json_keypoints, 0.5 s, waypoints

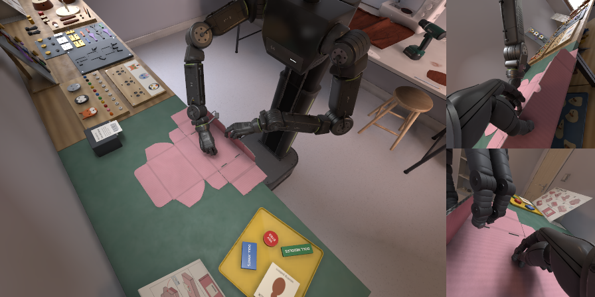R 509 36 791, -12 26 -96, 45 87 18, 0, tips 13 48 101, 20 38 102, 4 34 98, -8 37 46, -19 36 42. L 414 47 851, 33 -25 -91, -73 55 -41, 36, tips 13 -15 105, 20 -63 106, 5 -63 105, -8 -34 56, -18 -33 50. Base. Camera 846 465 1629, -38 -42 -83, -77 63 4
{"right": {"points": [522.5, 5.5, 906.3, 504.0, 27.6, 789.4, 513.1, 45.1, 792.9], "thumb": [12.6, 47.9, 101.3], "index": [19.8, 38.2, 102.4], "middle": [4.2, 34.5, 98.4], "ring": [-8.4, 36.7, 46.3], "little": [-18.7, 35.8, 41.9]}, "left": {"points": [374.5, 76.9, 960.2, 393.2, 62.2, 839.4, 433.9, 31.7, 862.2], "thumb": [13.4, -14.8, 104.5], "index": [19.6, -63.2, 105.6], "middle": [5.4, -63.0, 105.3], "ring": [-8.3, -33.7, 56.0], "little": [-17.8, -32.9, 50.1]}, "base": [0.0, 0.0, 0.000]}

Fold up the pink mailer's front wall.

{"right": {"points": [521.4, 5.6, 901.7, 502.6, 27.5, 784.8, 511.6, 45.0, 788.3], "thumb": [14.8, 57.9, 95.5], "index": [18.6, 32.9, 100.2], "middle": [3.2, 34.7, 100.2], "ring": [-8.3, 35.4, 50.5], "little": [-18.1, 33.8, 45.2]}, "left": {"points": [410.0, 74.8, 946.6, 431.7, 58.0, 828.2, 460.0, 36.4, 842.7], "thumb": [9.4, -23.7, 103.5], "index": [19.6, -63.8, 105.3], "middle": [5.4, -62.4, 105.1], "ring": [-8.4, -34.4, 55.8], "little": [-17.2, -32.4, 49.7]}, "base": [0.2, 0.0, 0.000]}
